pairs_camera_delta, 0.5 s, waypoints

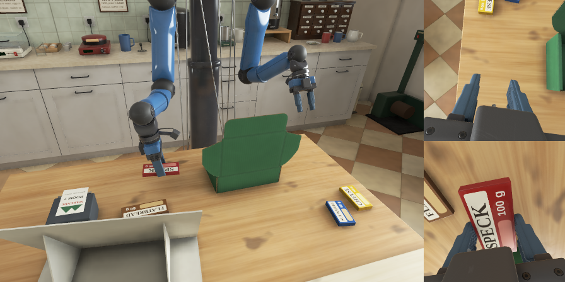R -183 95 977, 17 82 55, -14 -53 83, 57. L 386 -134 1109, 17 99 2, -98 17 -9, 42. Base. Camera 683, 2 -85 -52

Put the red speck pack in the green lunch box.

R: position x=+176 y=-61 z=+18 rotation rx=+1.9 ry=+5.9 rz=-0.8 grip=-3 | L: position x=+0 y=+0 z=+0 | base forward=+0 left=+0 turn_left=+0.0
